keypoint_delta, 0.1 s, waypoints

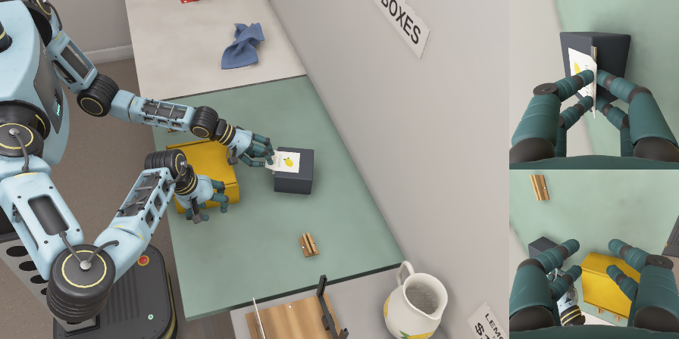R -106 918 631, 34 92 18, -90 38 -22, 32, tips 19 -24 131, 19 24 131, -19 24 131, -19 -24 131. L 37 1021 873, 81 58 -10, -57 82 6, 0, tips 19 6 130, 19 -7 130, -19 -7 130, -19 5 130. Base. Camera 1107, 0 78 63, 100 0 0

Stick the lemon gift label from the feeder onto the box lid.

R500500501504498501496502499t500500500i500500500m500500500r500499500 L494470501500500500500500500t500494497i500512494m500512494r500490495
